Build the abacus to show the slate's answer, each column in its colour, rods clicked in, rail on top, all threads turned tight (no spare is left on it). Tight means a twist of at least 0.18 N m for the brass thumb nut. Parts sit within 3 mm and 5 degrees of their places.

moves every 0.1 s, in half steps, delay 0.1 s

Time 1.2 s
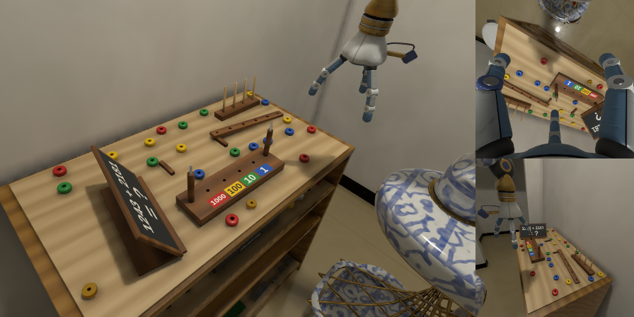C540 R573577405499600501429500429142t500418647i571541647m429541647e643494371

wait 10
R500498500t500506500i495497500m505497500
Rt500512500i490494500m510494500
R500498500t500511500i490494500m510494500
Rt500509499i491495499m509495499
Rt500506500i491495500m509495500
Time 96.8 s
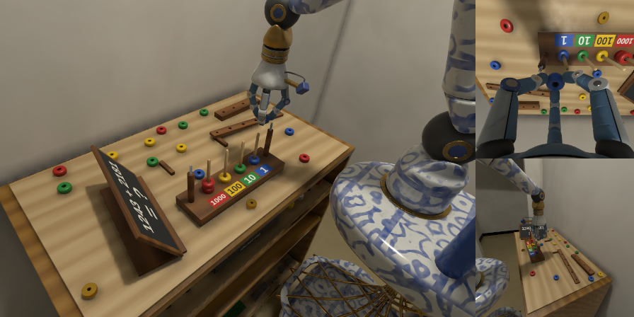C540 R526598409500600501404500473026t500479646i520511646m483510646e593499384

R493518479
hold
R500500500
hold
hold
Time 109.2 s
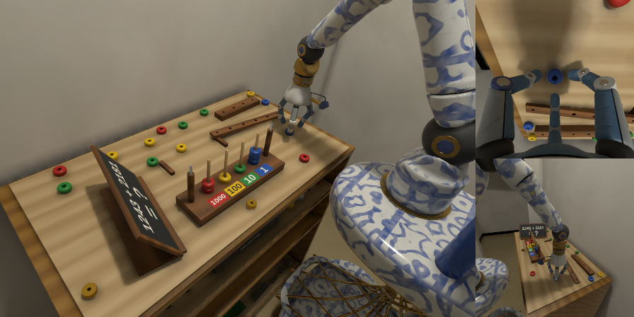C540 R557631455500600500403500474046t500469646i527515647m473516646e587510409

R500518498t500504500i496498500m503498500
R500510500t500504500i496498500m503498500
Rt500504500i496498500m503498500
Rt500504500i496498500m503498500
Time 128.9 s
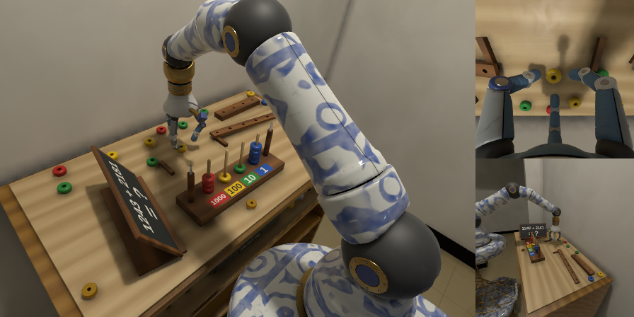C540 R471628421500600500404500474052t500466646i529517647m471517647e510535358

hold
hold
hold
hold
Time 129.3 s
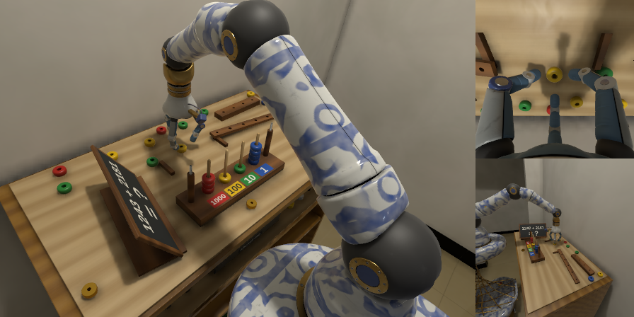C540 R471628421499600501404500474052t500466646i529517647m471517647e510534358

hold
R502512502t500504500i495497500m505497500
R502526502
R500530500t500504500i495497500
R500526498t500504500i495497500m505497500
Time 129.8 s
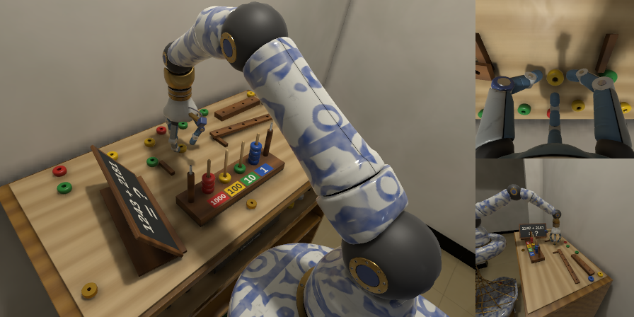C540 R471632421499600501404500474043t500470646i525515647m475515647e509536358

R500516500t500504500i495497500m505497500
R500508500t500504500i495497500m505497500
R500504500t500504500i495497500m505497500
Rt500504500i495497500m505497500
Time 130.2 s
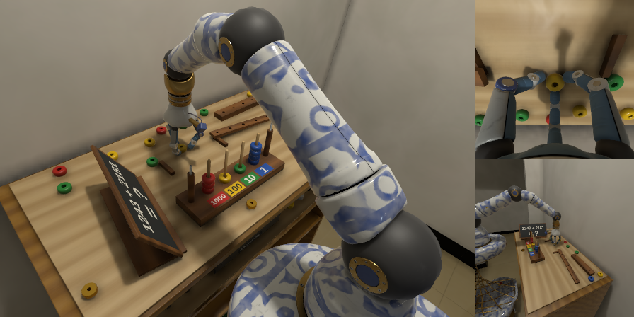C540 R471635421499600501404500474032t500475646i520511647m480512647e509537359

Rt500504501i495497500m505497500
Rt500502499i496498498m504498498
Rt500506497i491495495m509495495
Rt500510495i486492492m514492492
hold
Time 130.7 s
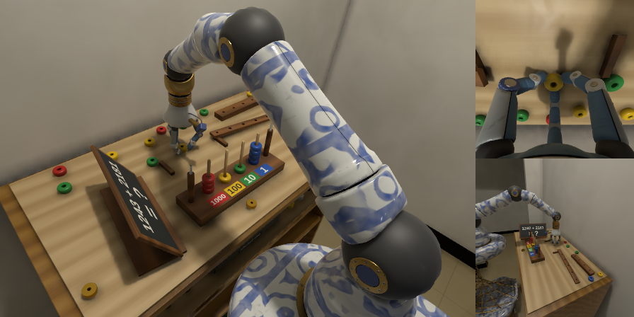C540 R471635421499600501404500474027t500476647i517510647m482510647e509537359

Rt500510496
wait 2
R502478498
R507456492e503474483
R523438475500498500500
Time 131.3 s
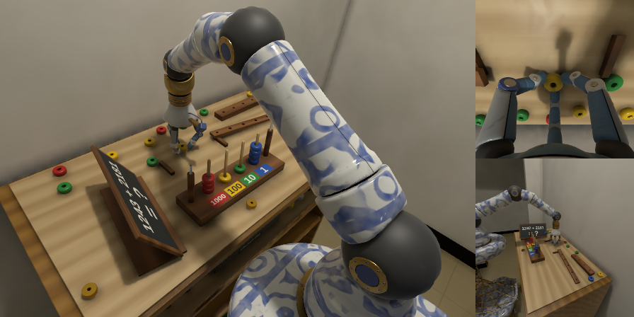C540 R471632421499600501404500474026t500477646i517510646m483510646e509535357

R541428454500496500500
R560418436500494500500
R571418422498494498500
R578422414498492498500
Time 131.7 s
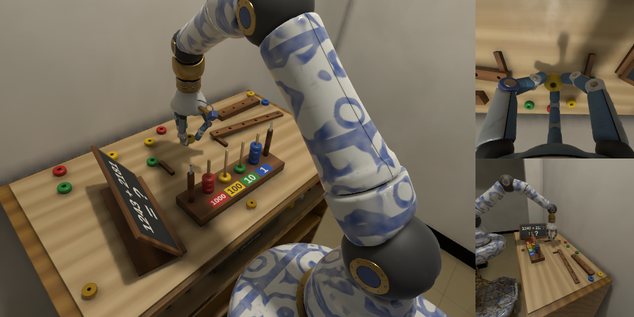C540 R479619412498600502404499471026t500477646i517510646m483510646e516521349

R578430414498492498500
R575442419498494498500
R566456427497494496500
R552476444
